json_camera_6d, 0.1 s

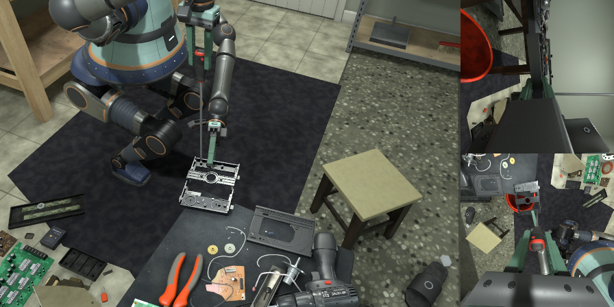R -72 -219 881, -5 70 72, -92 -32 24, 30. L -61 33 1142, -9 82 -56, 1 -57 -82, 20. Camera 865, 4 -69 -73
{"right": {"position": [-0.072, -0.219, 0.881], "rotation": [-0.396, 0.644, -0.654, -0.917, -0.316, 0.244], "gripper": 0.030}, "left": {"position": [-0.061, 0.033, 1.142], "rotation": [0.996, 0.073, -0.044, 0.006, -0.566, -0.824], "gripper": 0.020}}

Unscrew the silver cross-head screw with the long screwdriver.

{"right": {"position": [-0.074, -0.218, 0.881], "rotation": [0.072, 0.715, -0.695, -0.996, 0.022, -0.081], "gripper": 0.020}, "left": {"position": [-0.062, 0.031, 1.140], "rotation": [0.996, 0.077, -0.042, 0.010, -0.571, -0.821], "gripper": 0.000}}
